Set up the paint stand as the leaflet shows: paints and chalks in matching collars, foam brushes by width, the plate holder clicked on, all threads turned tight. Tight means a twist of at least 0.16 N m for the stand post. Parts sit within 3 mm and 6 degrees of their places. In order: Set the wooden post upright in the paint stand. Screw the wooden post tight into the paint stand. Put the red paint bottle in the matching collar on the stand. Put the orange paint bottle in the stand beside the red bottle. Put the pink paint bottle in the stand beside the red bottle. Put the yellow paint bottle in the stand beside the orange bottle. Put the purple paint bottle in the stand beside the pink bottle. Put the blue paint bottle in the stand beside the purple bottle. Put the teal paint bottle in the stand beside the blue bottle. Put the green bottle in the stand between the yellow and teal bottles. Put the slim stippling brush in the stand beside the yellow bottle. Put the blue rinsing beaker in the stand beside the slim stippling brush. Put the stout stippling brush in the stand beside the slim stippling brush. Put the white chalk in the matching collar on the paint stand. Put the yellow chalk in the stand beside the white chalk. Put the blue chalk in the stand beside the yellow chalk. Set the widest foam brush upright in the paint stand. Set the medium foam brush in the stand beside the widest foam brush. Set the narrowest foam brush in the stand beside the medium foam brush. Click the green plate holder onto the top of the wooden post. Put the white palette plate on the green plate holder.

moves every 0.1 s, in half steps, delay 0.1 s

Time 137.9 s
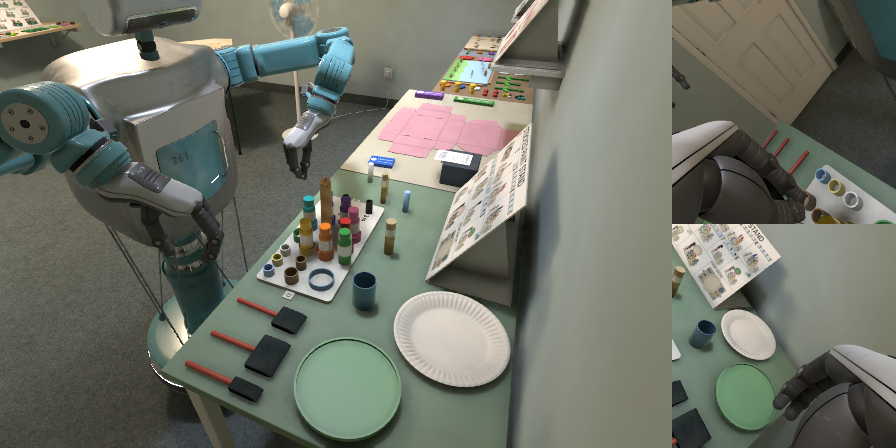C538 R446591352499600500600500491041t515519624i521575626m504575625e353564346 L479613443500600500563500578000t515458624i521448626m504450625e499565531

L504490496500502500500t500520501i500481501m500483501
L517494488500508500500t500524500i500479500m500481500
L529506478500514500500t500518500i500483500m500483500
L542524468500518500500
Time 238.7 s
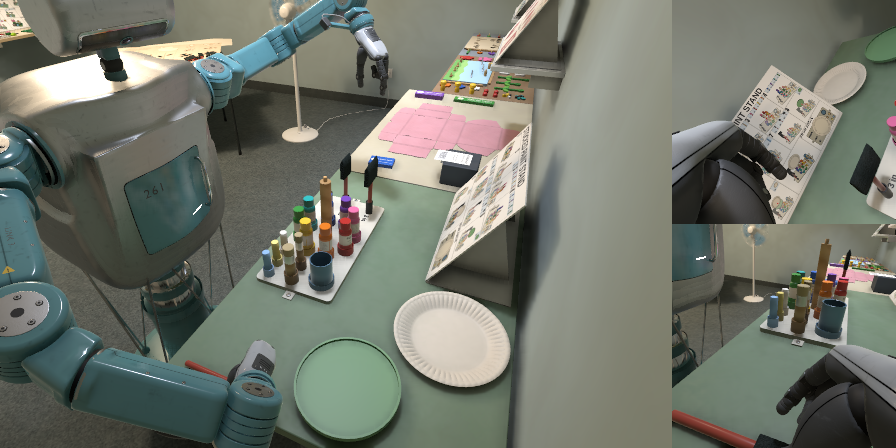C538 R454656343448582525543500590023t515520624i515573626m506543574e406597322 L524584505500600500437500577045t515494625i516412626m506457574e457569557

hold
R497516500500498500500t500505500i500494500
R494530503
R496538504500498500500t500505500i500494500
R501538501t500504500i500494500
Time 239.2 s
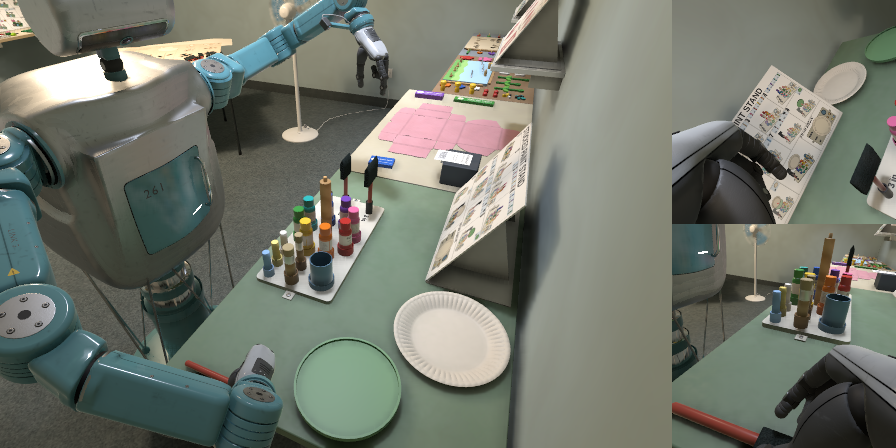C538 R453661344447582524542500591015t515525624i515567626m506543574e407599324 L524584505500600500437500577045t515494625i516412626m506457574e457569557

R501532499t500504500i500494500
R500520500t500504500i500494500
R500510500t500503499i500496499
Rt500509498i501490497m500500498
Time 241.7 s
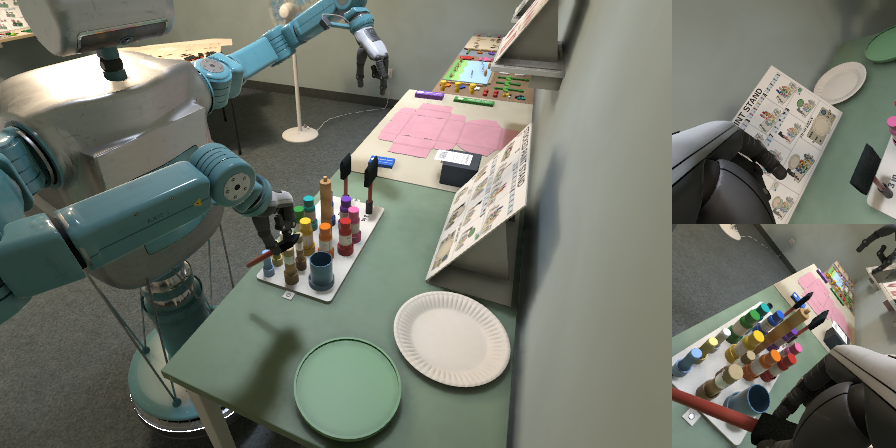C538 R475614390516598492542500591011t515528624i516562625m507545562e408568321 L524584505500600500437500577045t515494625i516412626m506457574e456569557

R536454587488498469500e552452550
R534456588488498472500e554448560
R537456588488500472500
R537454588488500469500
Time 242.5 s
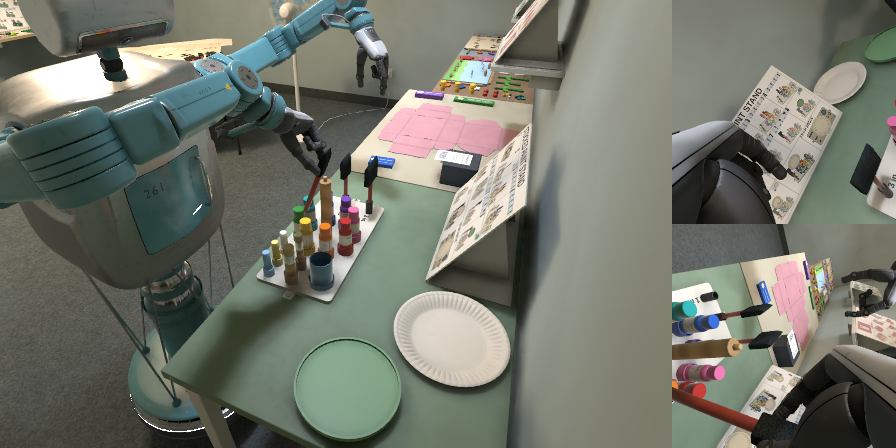C538 R492594427555580475542501591011t515528624i516562625m507545562e429550350 L524584505500600500437500577045t515494625i516412626m506457574e457569557

R539456587489500471500e525470593
R536458584487500471500e519476593 Le500496500
R531464574488500475500e513484582
R525472560492498479500e509490566
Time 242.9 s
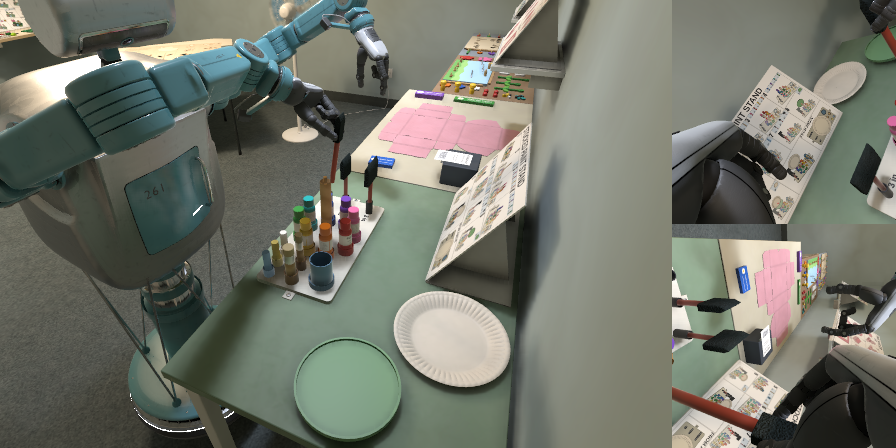C538 R500585443568566468542501591011t515528624i516562625m507545562e433546366 L524584505500600500437500577045t515494625i516412626m506457574e457570557

R519490538495498485500
R512500520497500492500
R504502507498500496500
R500500503
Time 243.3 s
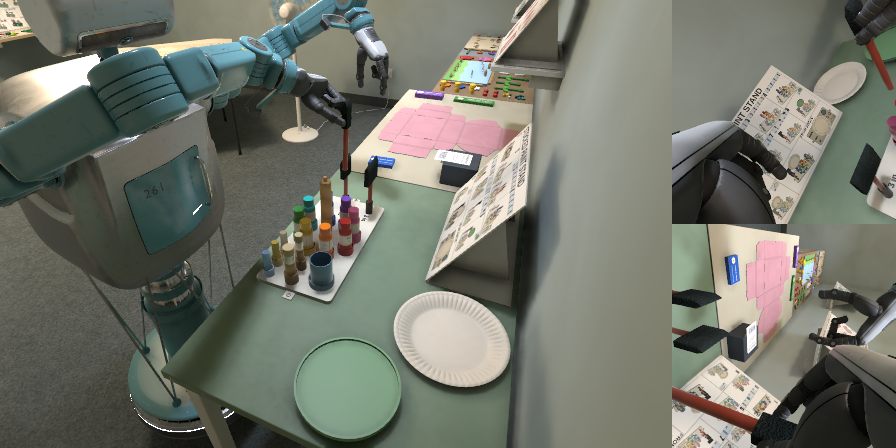C538 R503583450574559466542500591011t515528624i516562625m507545562e435545377 L524584505500600500437500577045t515494625i516412626m506457574e456569557

hold
hold
B498503500
B490510500
B479521500
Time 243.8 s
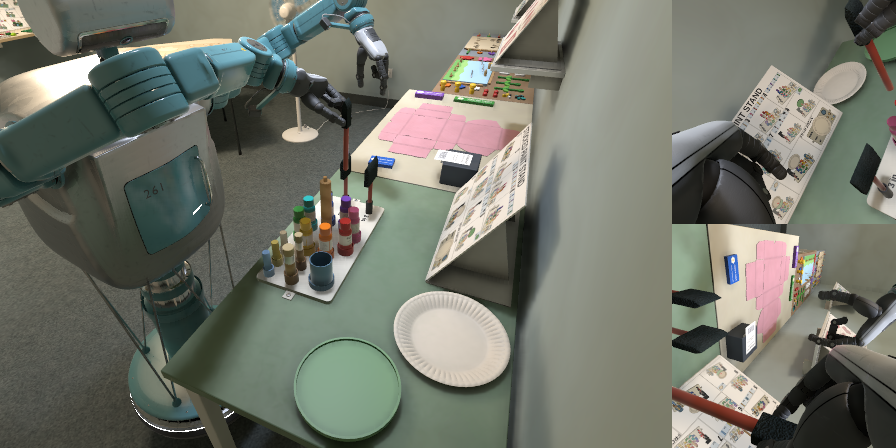C538 R503583451574559467541500591011t515528624i516562625m507545562e435545377 L524584505500600500437500577045t515494625i516412626m506457574e456569557

B470531501
B464537501
B461540501
B461539500
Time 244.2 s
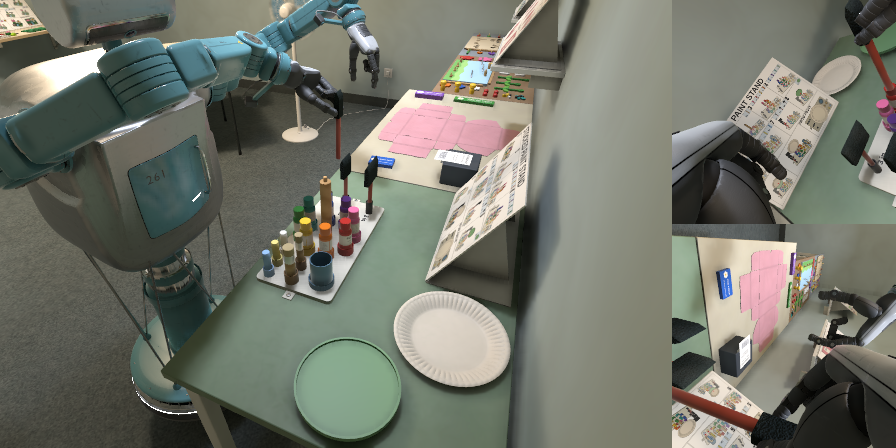C538 R497583471574559467541500591011t515528624i516562625m507545562e428545400 L518584525500600500436500577045t515494625i516412626m506457574e449569580

B465535500
B473528501
B482519501
B492508500
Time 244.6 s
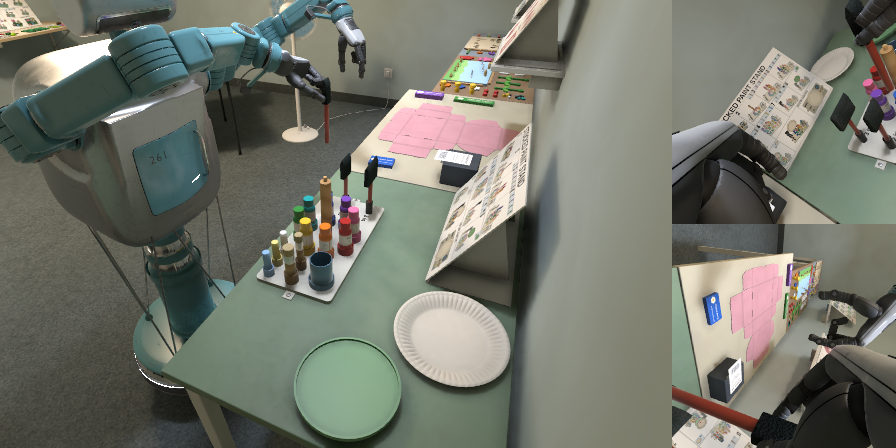C538 R491583491574558467541500591011t515528624i516562625m507545562e423545417 L511584546500600500436500577045t515494625i516412626m506457574e444569598

hold
hold
hold
hold
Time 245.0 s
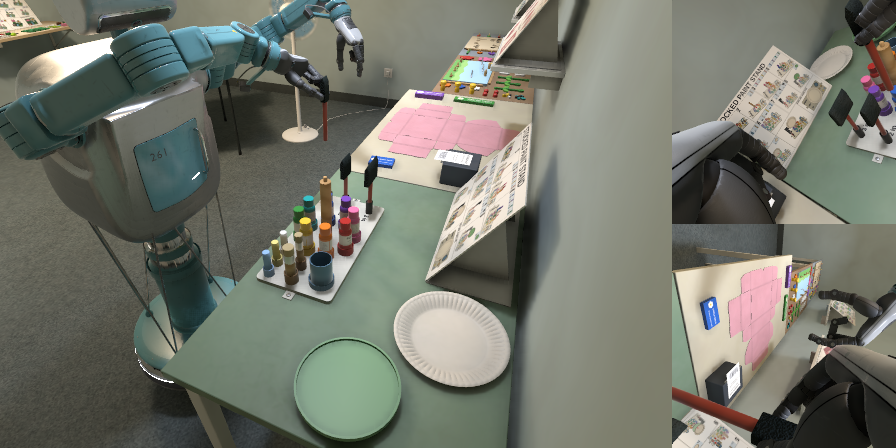C538 R491583491574559467541500591011t515528624i516562625m507545562e423545417 L511584546500600500436500577045t515494625i516412626m506457574e444569598

hold
hold
R501514499
R501530499
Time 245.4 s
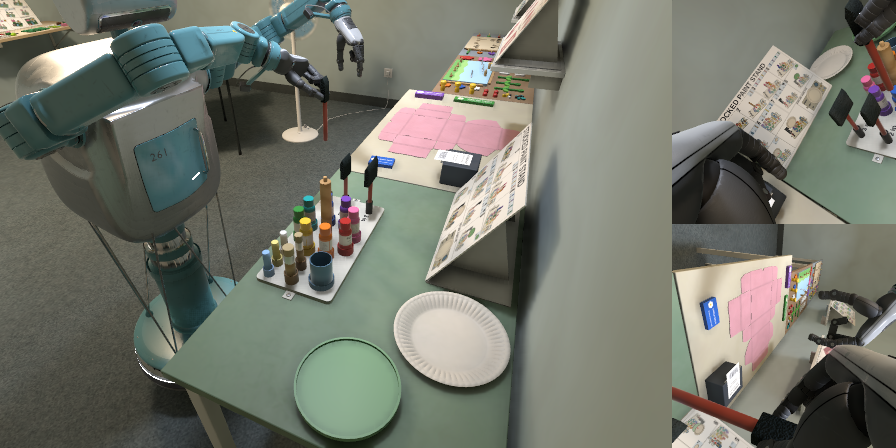C538 R491583491574559467541500591011t515528624i516562625m507545562e423545417 L511584546500600500436500577045t515494625i516412626m506457574e444569598

R501548499e517542497
R501564499e524570492 Le503504500
R503576500e525590488
R500582500e521594495
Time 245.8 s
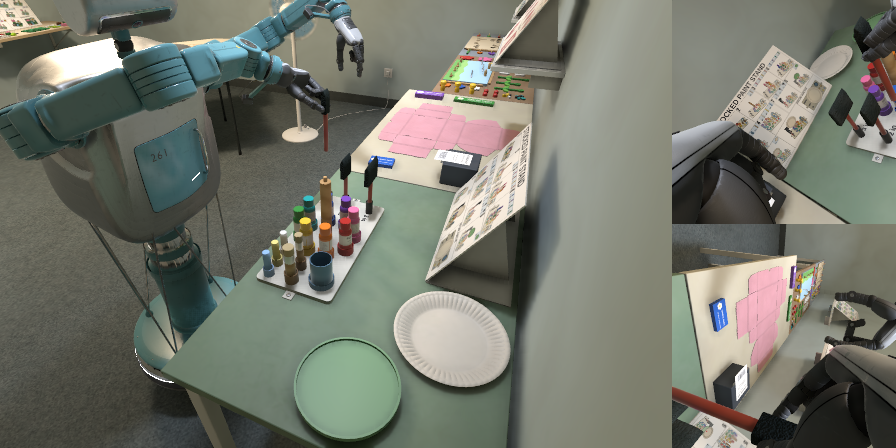C538 R492595491574559467541500591011t515528624i516562625m507545562e427559416 L511584546500600500436500577045t515494625i516412626m506457574e444570598

R500586500500502500500e514598494
R501584499e508600500
R501572499e501590499
R501558499e497572500
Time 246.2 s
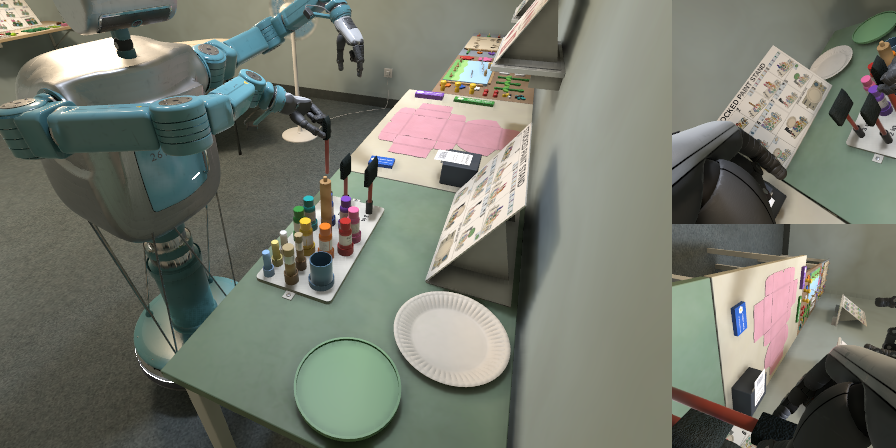C538 R492611491574559466542500591011t515528624i516562625m507545562e429574415 L511584546500600500436500577045t515494625i516412626m506457574e444570598

R501542499e496552499
R501528499e496536499
R501514499
hold
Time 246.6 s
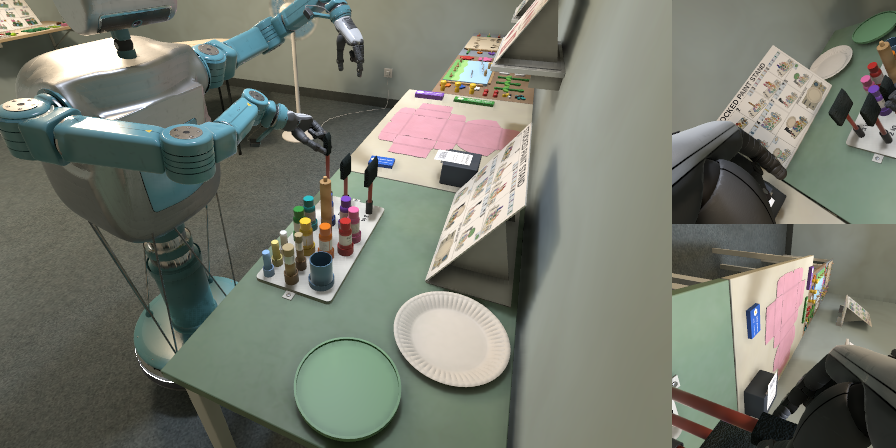C538 R492621491574559466542500591011t515528624i516562625m507545562e429587415 L511584546500600500436500577045t515494625i516412626m506457574e444570598

hold
hold
R500510503499502499500
R502522507e496528513
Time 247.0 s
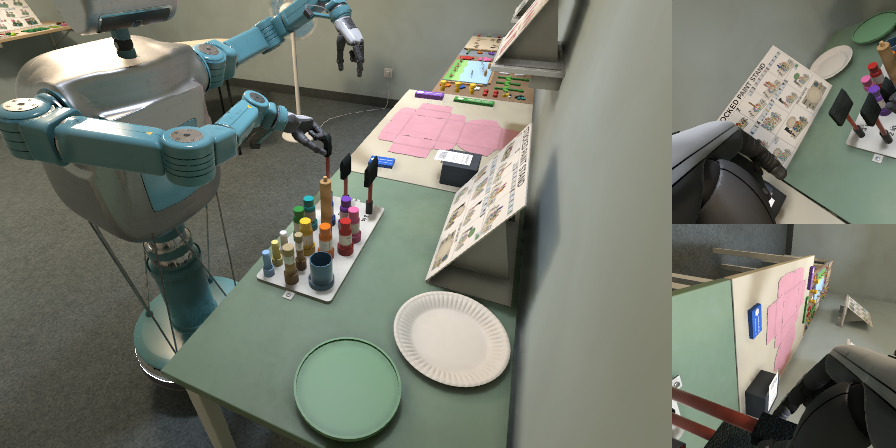C538 R492622491574558466542500591011t515528624i516562625m507545562e428588416 L511584546500600500436500577045t515494625i516412626m506457574e444570598

R502534507e492546511
R500540503e489554506
R499544501e486556506
R500542500e483554506
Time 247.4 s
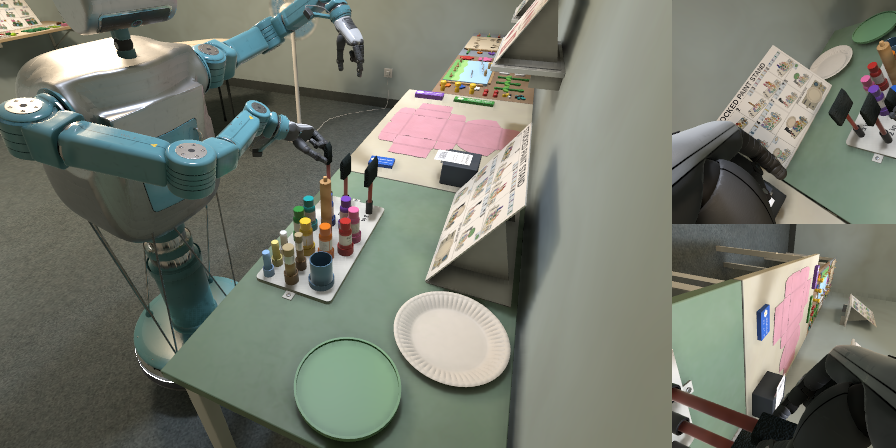C538 R492630492574558465543500590011t515528624i516562625m507545562e426599417 L511584546500600500436500577045t515494625i516412626m506457574e444570598

R500532500e485542505
R499522499e489528503
Re494514503
hold
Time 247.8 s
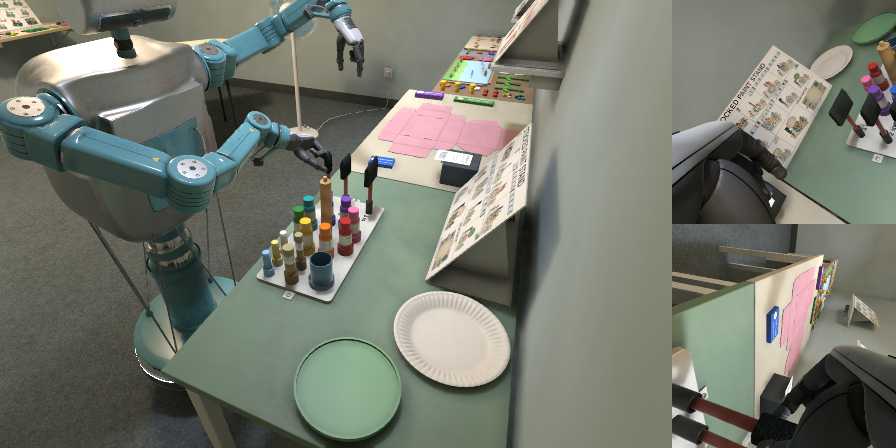C538 R492635492574558465543500590011t515528624i516562625m507545562e424605418 L511584546500600500436500577045t515494625i516412626m506457574e444570598

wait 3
R501502499
Rt503517495i502484495
hold
hold
R500504500t501508498i501492498
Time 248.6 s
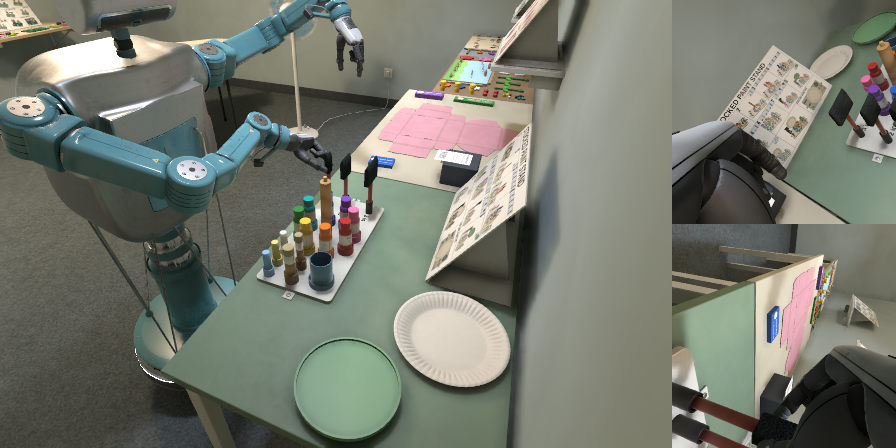C538 R492635492574558465543500590011t515528624i515563626m507545562e424605418 L511584546500600500436500577045t515494625i516412626m506457574e444569598

Rt500499500i500499500
Ri500501500
R501502499t500498500
R500498500t500498500i500502500
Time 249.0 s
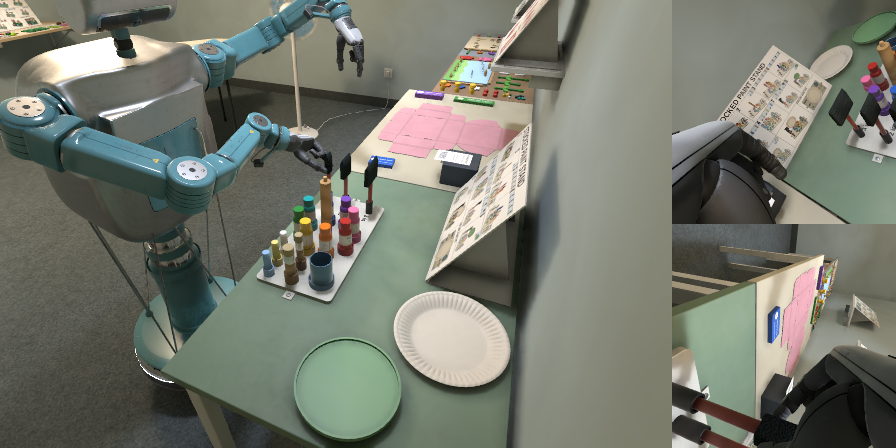C538 R492635491574558465543500590014t515526624i515565626m507545562e424605418 L511584546500600500436500577045t515494625i516412626m506457574e444570598

R497496500t500497500i500502500
R494496503t500492500i500510499m500499504
R490496504t501493500
R479494510t501496500i500507500m500500507
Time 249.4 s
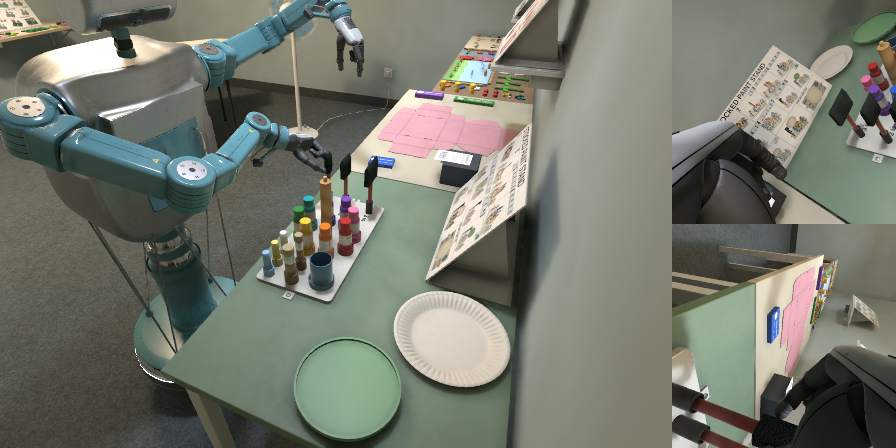C538 R491634492574558465543500590024t515519624i515572625m507544565e424605418 L511584546500600500436500577045t515494625i516412626m506457574e444569598

R473490513m500500506
R480494509m499500506
R493498504m499500504
Rm500500503
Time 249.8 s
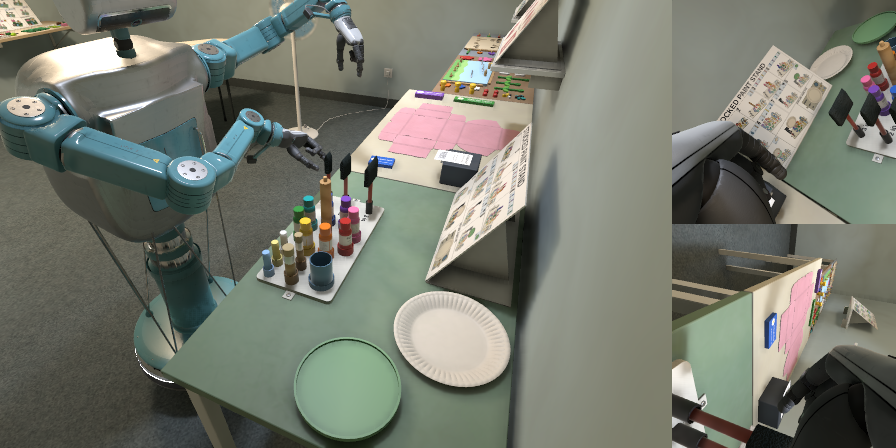C538 R487633494574558465543500590026t515518624i515575626m506544573e423606419 L511584546500600500436500577045t515494625i516412626m506457574e444569598

hold
Rm500500501
hold
Rt500499500i500501500m500500501
Rt500493501i501509501m500501509
Rt500482501i502519501m498514534
Rt500475500i505525499m498537547
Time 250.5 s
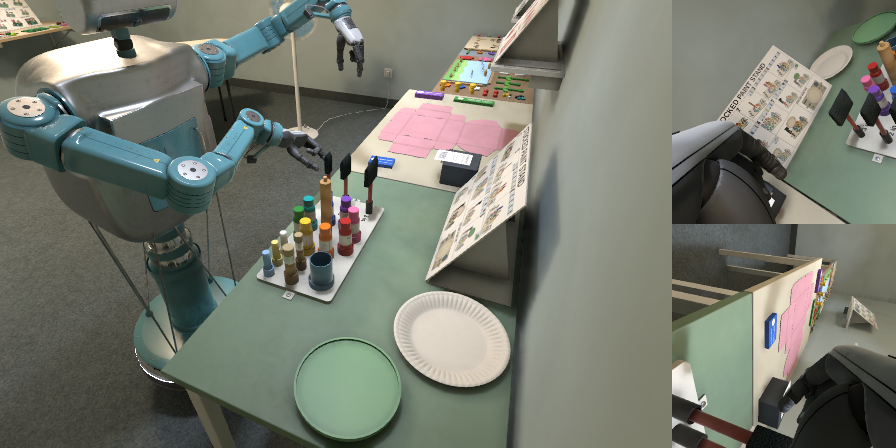C538 R487633494574558465543500590033t515514625i516581627m506544581e423606419 L511584546500600500436500577045t515494625i516412626m506457574e444569598

Rt500477498i505521497m498557537
Rm500543516
Ri502504499m500525502
Rm500512499
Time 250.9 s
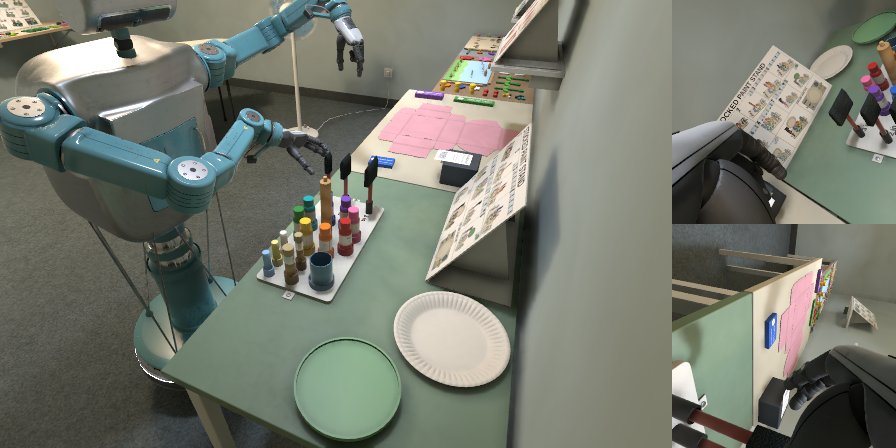C538 R487633494574558465543500590095t515490624i520605624m504595626e423606419 L511584546500600500436500577045t515494625i516412626m506457574e444569598

hold
hold
hold
R500492500t500510501i500495501m500493500
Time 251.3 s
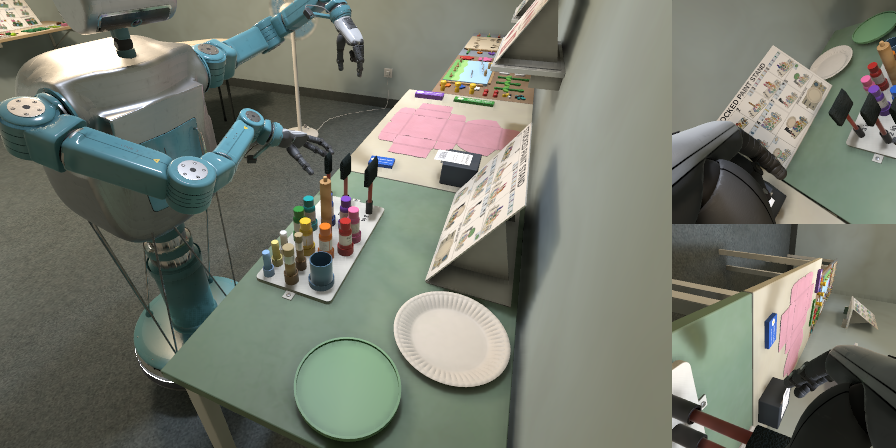C538 R487633494574558465543500590096t515488623i521606624m504606625e423606419 L511584546500600500436500577045t515494625i516412626m506457574e444569598

R500480500501502501500t500515501i500489501m500488500
R500462500504504504500t500515501i500488501m500487501
R500444497509506505500t500512500i500488500m500487500e511474497
R495428482513508507500t500512500i500489500m500488500e518446478
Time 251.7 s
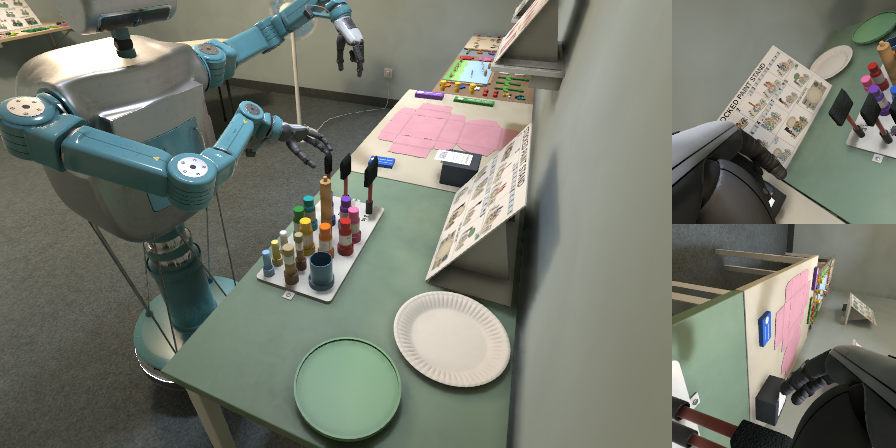C538 R487627494572560465544499590075t515503624i521593626m504594626e424604419 L511584546500600500436500577045t515494625i516412626m506457574e444569598

R491422461516512507500t500513500i500489500m500488500e519422454
R483444434519512507500t500512500i500489500m500488500e507426426
R474476411520512508500t500510500i500489500m500488500e491454405
R470500402520512508500t500509500i500488500m500488500e474490397
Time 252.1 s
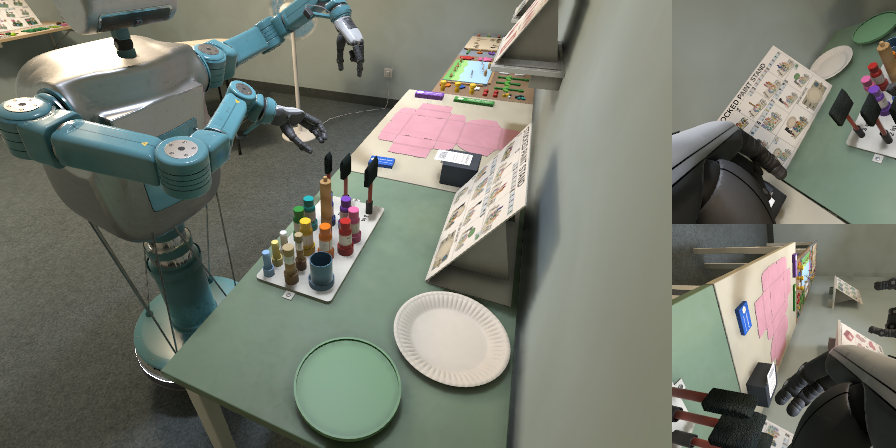C538 R483614481566569469552489584042t515519625i521577626m504576625e426589404 L511584546500600500436500577045t515494625i516412626m506457574e444570598

R471516400519512507500t500509500i500487500m500488500e460520400
R472524402520512505500t500501500i500498500m500499500e448532404
R474528400520512505500t501507498i500495498m500497499
R475528399520512505500t500503500i500497500m500497500
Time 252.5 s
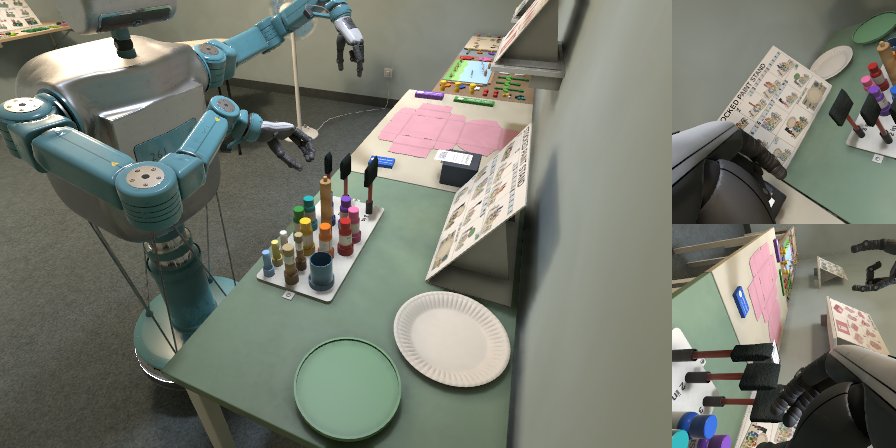C538 R477618462561575473559480578028t515525625i521568626m504568625e419592388 L511584546500600500436500577045t515494625i516412626m506457574e444570598

R478528399518514504500t500503499i500496499m500497499
R479528400520514502500t500507498i500494499m500497499
R481528399518512501500t500499500i499500500m501500500e405518426
R484528399520512500500t500503500i500498500m500499500e401510433
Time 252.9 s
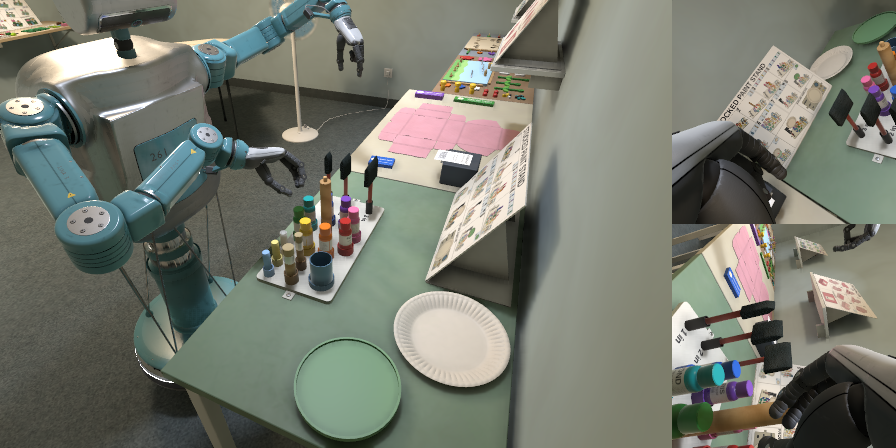C538 R472624441557579479566470569016t516532623i521562624m504564624e402600370 L511584546500600500436500577045t515494625i516412626m506457574e444570598

R485526400520512500500t500497502i500502501m500500501
R488528397520512500500t500501500i500499500m500499500
R491528397520512500500t500498501i500502501m500500501
R494528397520512497500
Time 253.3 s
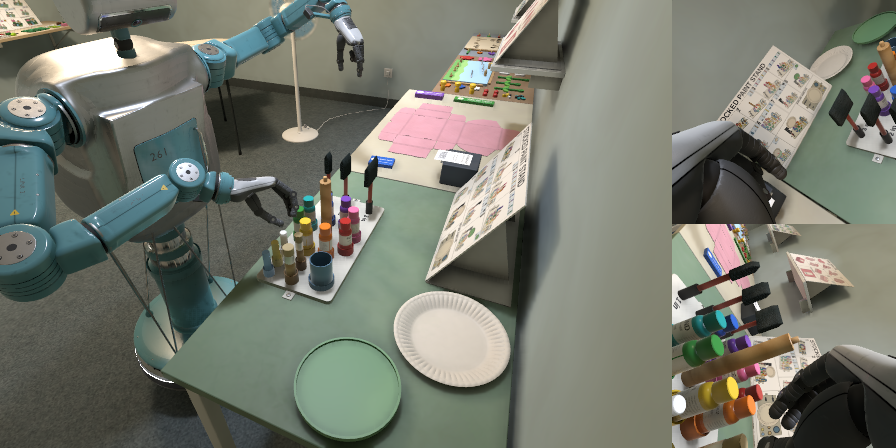C538 R469630419556582486572460558017t515531624i521563625m504564625e380601357 L511584546500600500436500577045t515494625i516412626m506457574e444570598

R495528398520512497500i500501500
R496528397518512495500
R499528397520512494500
R501528398520512494500
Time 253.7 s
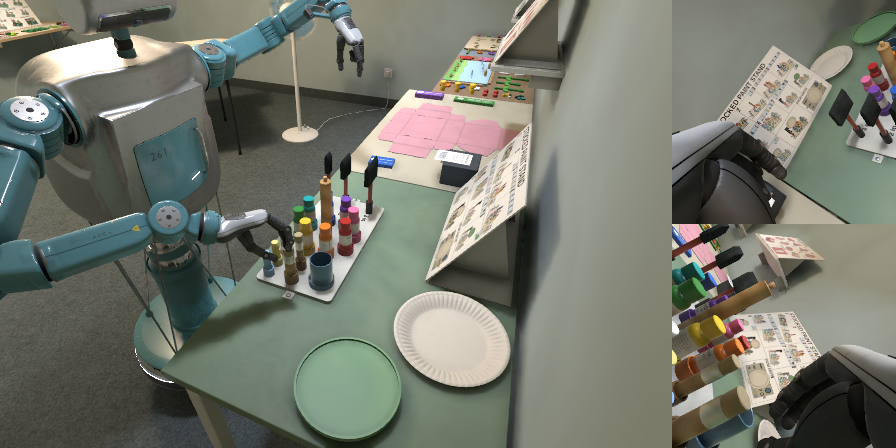C538 R468636395558581494575449543020t515529625i521564625m504564626e359601352 L511584546500600500436500577045t515494625i516412626m506457574e444570598

R502528397520512494500
R505528397518512493500
R508528397518512493500
R509530398517512491500
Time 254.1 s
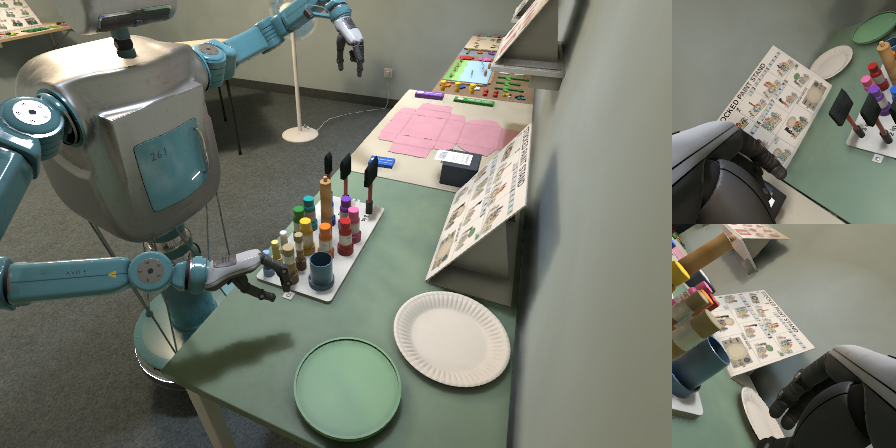C538 R469642373562579501575440529020t515529625i521564625m504564626e353601352 L511584546500600500436500577045t515494625i516412626m506457574e444570598

R512528398518512490500
R513528399518512490500
R513528402515512490500e524524509
R511528416513510490500
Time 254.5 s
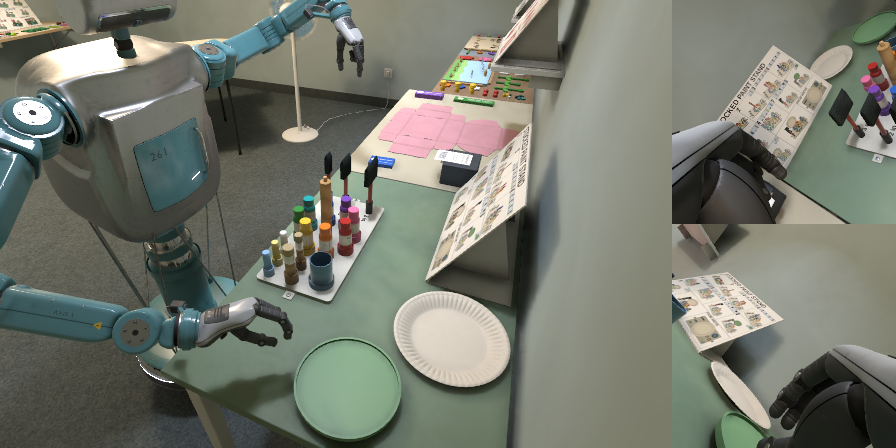C538 R472648351568573505572432514020t515529625i521564625m504564626e357604353 L511584546500600500436500577045t515494625i516412626m506457574e444570598

R507524432510508493500
R506518456507506496500
R502518477503504497500
R501512493501504499500
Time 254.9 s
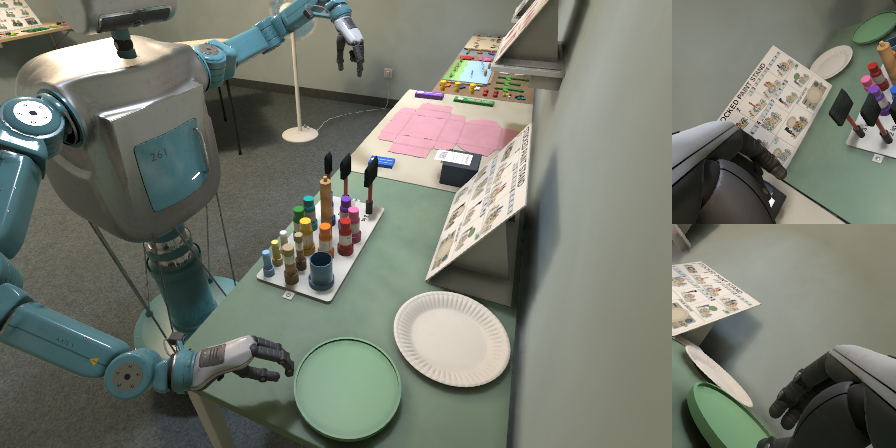C538 R473652341571570507570429508020t515529625i521564625m504564626e361607355 L511584546500600500436500577045t515494625i516412626m506457574e444570598

hold
hold
R500500500
R501504499
R508524497
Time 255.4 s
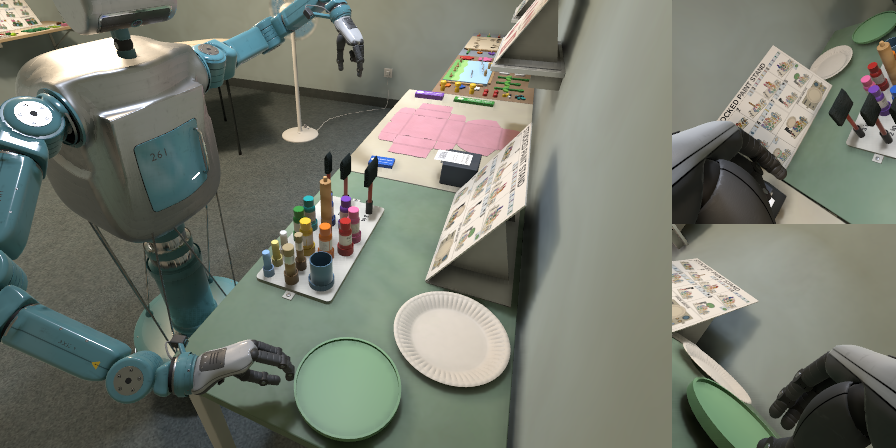C538 R473653341571570506569428506020t515529625i521564625m504564626e361608356 L511584546500600500436500577045t515494625i516412626m506457574e444570598

R516544498501498499500
R517546500
R513538501500500500500
R514524503
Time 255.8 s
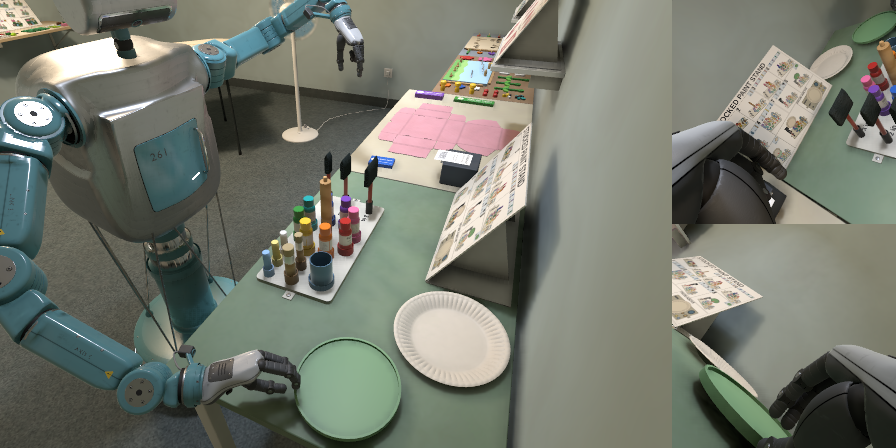C538 R476661340572569507569428506020t515529625i521564625m504564626e369613359 L511584546500600500436500577045t515494625i516412626m506457574e444570598

R517512502
R517504500
R513502501
Rt499498500
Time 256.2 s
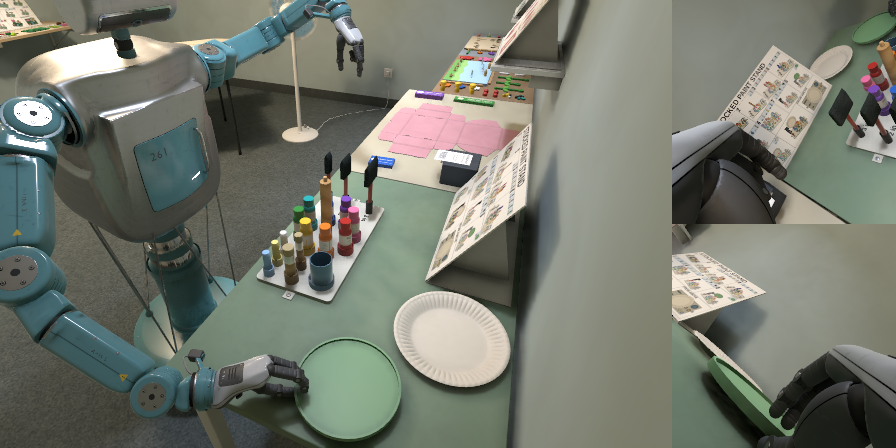C538 R479664341572569507569428506018t516531624i521564625m504564626e372614361 L511584546500600500436500577045t515494625i516412626m506457574e444570598

Rt499497500
hold
R501502499
Rt499497500
hold
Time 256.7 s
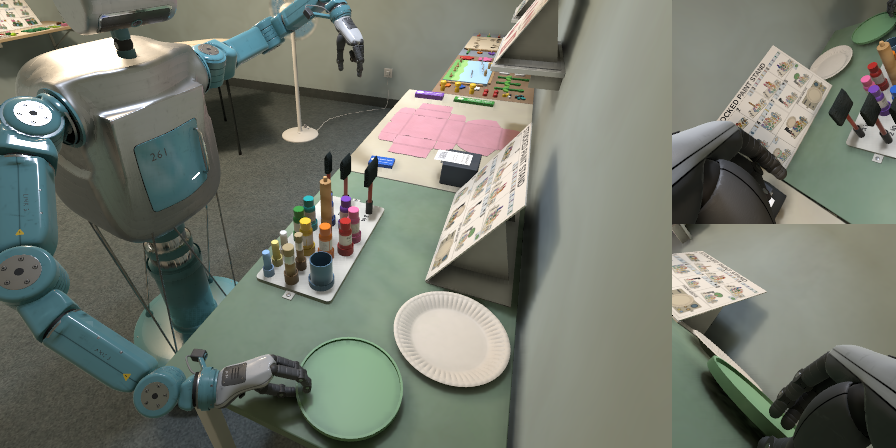C538 R479664341572569507569428506019t515531624i521564625m504564626e373614361 L511584546500600500436500577045t515494625i516412626m506457574e444570598

Rt499500500i500498500m500496499
R500502500t500502501i500496500m500495499
R497504500i500496500
R497504500t500502501i500497500m500498500
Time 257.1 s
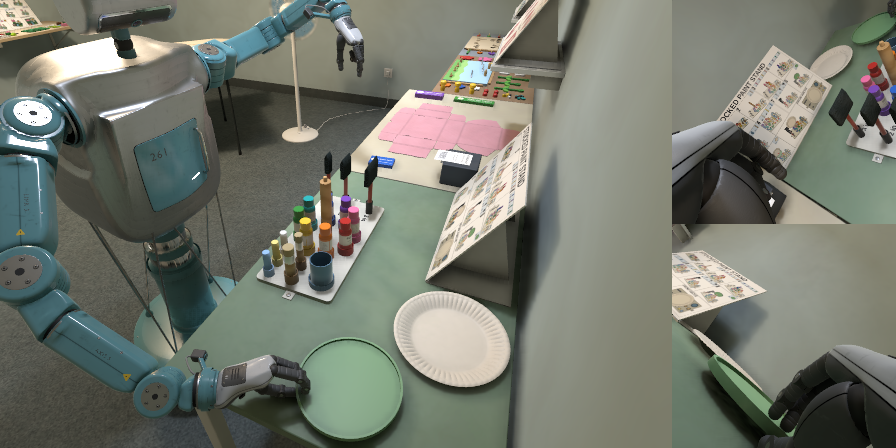C538 R479664341572569507569428506012t515533624i521561625m504560625e373614361 L511584546500600500436500577045t515494625i516412626m506457574e444570598

R497504500t500501500
R497504500t500507498i500495498m500497499
Rt501513496i500490497m500495498
R500498500t501507498i500495499m500496499
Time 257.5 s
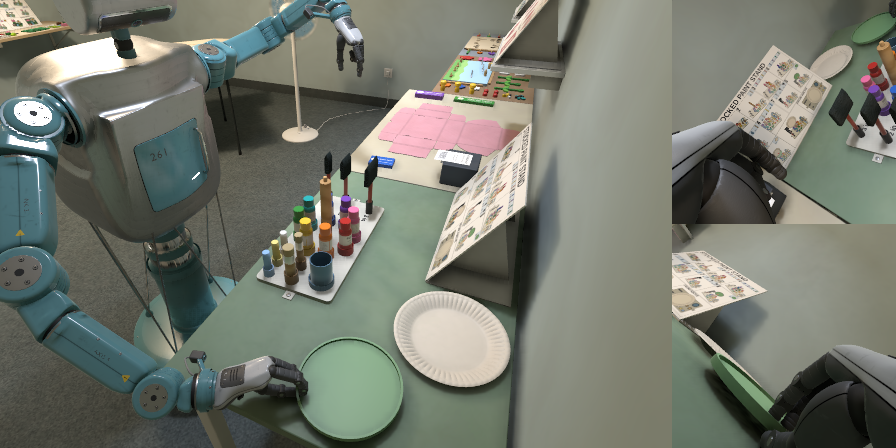C538 R479665341572569507569428506006t515537623i521557624m504559625e373615361 L511584546500600500436500577045t515494625i516412626m506457574e444570598

R503492500
R506482500t500506498m500496499
R507472501501500496500t500505498
R507466501501500490500t500503499i500497499
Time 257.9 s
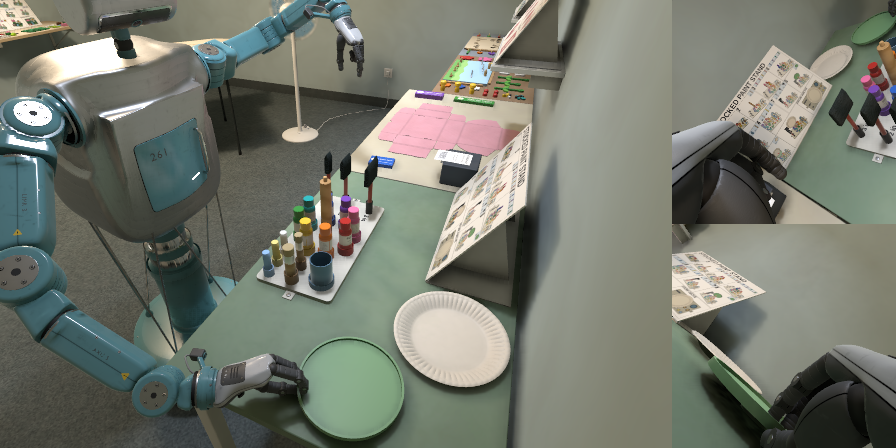C538 R479662341572569507569428506005t516537624i521557625m504558625e372614361 L511584546500600500436500577045t515494625i516412626m506457574e444570598

R508464500501500487500t500502500i500498500m500499500
R510466501501500487500t500501500i500499500
R508470500501500490500t500501500
R506482500t500501500
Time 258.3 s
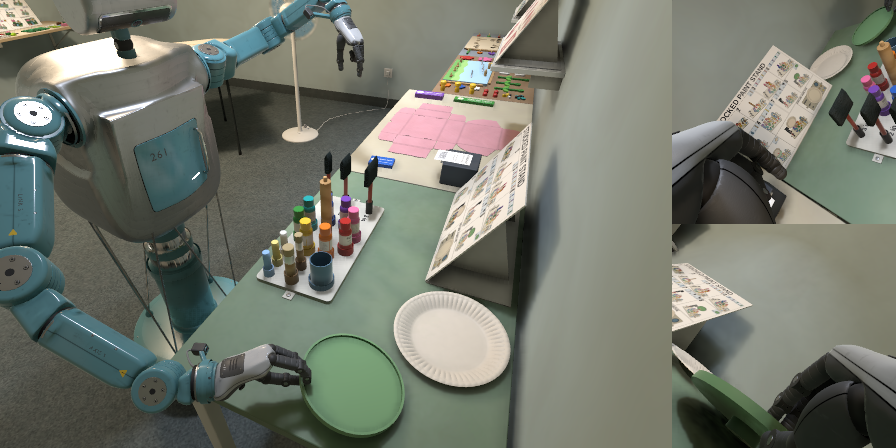C538 R481655341578563507563422506007t515536624i521557625m504557625e371613360 L511584546500600500436500577045t515494625i516412626m506457574e444570598

R503492500500500497500t500500499
Rt500500499i499500500
Rt501500500
Rt500500501 Lt500499500
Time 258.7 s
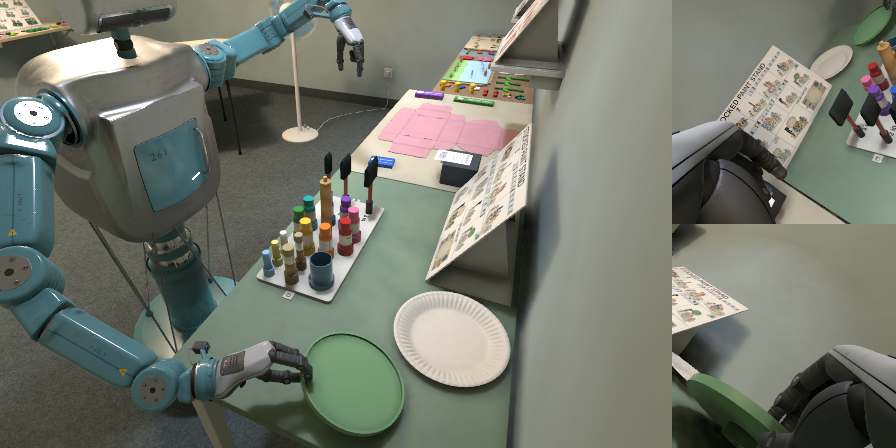C538 R482653341579561507561421506007t515535624i521557625m504557625e372613360 L511584546500600500436500577045t515494625i516412626m506457574e444570598

Lt515491501i500491498m500500506
Rt500501500i501500500 Lt543468494i503472492m498489531
Rt500502500i501499500m500499500 Lt554445478i507456481m497446550
Lt537429460i509458476m498403528
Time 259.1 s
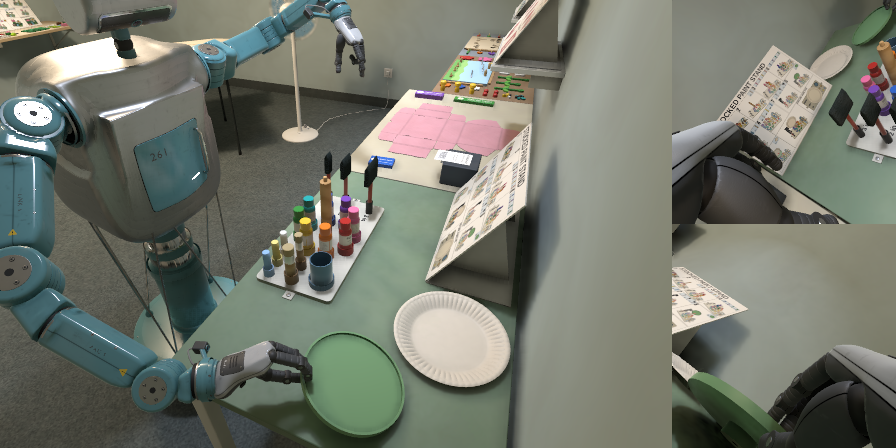C538 R482653341579561507561421506008t515534625i521557625m504557625e372613360 L511584546500600500436500577037t558466619i518384618m504443610e444570598

Lt502432455i508476484m500404493
Rt500502499 Lt485455469i505491492
Lt483477485i502496495m501489492
Lt491496500i497507507m500507505
